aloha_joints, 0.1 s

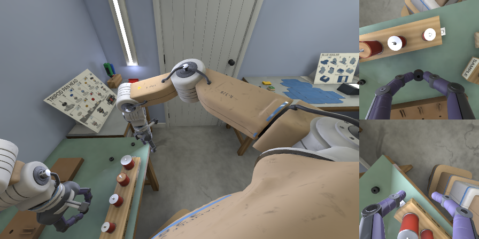R joints 94 1 -114 64 -71 12 -38, 457 -132 92, 1 -4 -100, -98 -20 0, 50, tips 0 -34 146, 0 32 146. L joints 103 16 -111 113 -71 4 140, 336 154 128, 2 3 -100, -71 71 1, 15, tips 0 15 146, 0 -17 146. Torso joints 585. Base. Camera 85 -49 610, 58 -44 -69, -60 -80 0
[1.805, 0.272, -1.941, 1.967, -1.234, 0.064, 2.452, 0.12, 0.000, 0.015, 0.146, 0.000, -0.017, 0.146, 1.649, 0.025, -1.996, 1.115, -1.243, 0.217, -0.657, 0.40, 0.000, -0.034, 0.146, 0.000, 0.032, 0.146, 0.585, 0.000, 0.000, 0.000]

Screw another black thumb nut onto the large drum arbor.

[1.789, 0.110, -1.876, 1.873, -1.256, 0.109, 2.539, 0.01, 0.000, 0.007, 0.142, 0.000, -0.004, 0.142, 1.631, 0.072, -1.974, 1.105, -1.234, 0.218, -0.611, 0.40, 0.000, -0.035, 0.146, 0.000, 0.033, 0.146, 0.585, 0.000, 0.000, -0.001]
